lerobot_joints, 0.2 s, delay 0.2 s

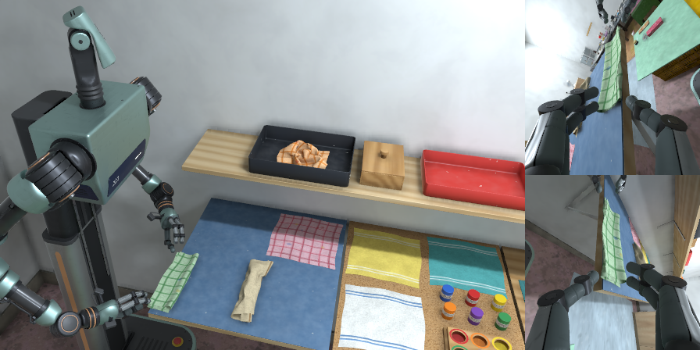R joints -54 17 100 120 -49 -111, 180 -146 811, 57 76 -31, 48 0 88, 38, tips 0 -28 146, 12 27 147, -12 27 147. L joints -52 15 99 116 -51 -109, 179 132 810, 54 -79 -29, -48 0 -88, 38, tips 0 28 146, 12 -27 147, -12 -27 147. Torso joints 781. Base. Camera 754 -1015 1975, -18 80 -56, 97 23 2
{"right_j1.pos": -53.5, "right_j2.pos": 17.0, "right_j3.pos": 99.8, "right_j4.pos": 120.1, "right_j5.pos": -48.6, "right_j6.pos": -110.6, "right_grip.pos": 30, "right_thumb_x.pos": 0.0, "right_thumb_y.pos": -27.9, "right_thumb_z.pos": 145.7, "right_index_x.pos": 11.5, "right_index_y.pos": 27.1, "right_index_z.pos": 146.7, "right_middle_x.pos": -11.5, "right_middle_y.pos": 27.3, "right_middle_z.pos": 146.7, "left_j1.pos": -52.0, "left_j2.pos": 15.4, "left_j3.pos": 99.1, "left_j4.pos": 116.4, "left_j5.pos": -51.3, "left_j6.pos": -108.7, "left_grip.pos": 30, "left_thumb_x.pos": 0.0, "left_thumb_y.pos": 27.6, "left_thumb_z.pos": 145.8, "left_index_x.pos": 11.5, "left_index_y.pos": -27.2, "left_index_z.pos": 146.8, "left_middle_x.pos": -11.5, "left_middle_y.pos": -27.0, "left_middle_z.pos": 146.5, "t1.pos": 781.2, "forward.pos": 0.0, "left.pos": 0.0, "turn_left.pos": 0.0}

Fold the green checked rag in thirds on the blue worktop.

{"right_j1.pos": -57.2, "right_j2.pos": 6.2, "right_j3.pos": 102.9, "right_j4.pos": 112.7, "right_j5.pos": -39.3, "right_j6.pos": -111.7, "right_grip.pos": 29, "right_thumb_x.pos": 0.0, "right_thumb_y.pos": -28.2, "right_thumb_z.pos": 145.6, "right_index_x.pos": 11.5, "right_index_y.pos": 26.1, "right_index_z.pos": 146.7, "right_middle_x.pos": -11.5, "right_middle_y.pos": 26.3, "right_middle_z.pos": 146.7, "left_j1.pos": -52.2, "left_j2.pos": 8.4, "left_j3.pos": 99.1, "left_j4.pos": 108.9, "left_j5.pos": -48.9, "left_j6.pos": -106.6, "left_grip.pos": 29, "left_thumb_x.pos": 0.0, "left_thumb_y.pos": 27.7, "left_thumb_z.pos": 145.8, "left_index_x.pos": 11.5, "left_index_y.pos": -26.9, "left_index_z.pos": 146.7, "left_middle_x.pos": -11.5, "left_middle_y.pos": -26.0, "left_middle_z.pos": 146.5, "t1.pos": 781.3, "forward.pos": 0.0, "left.pos": 0.0, "turn_left.pos": 0.0}
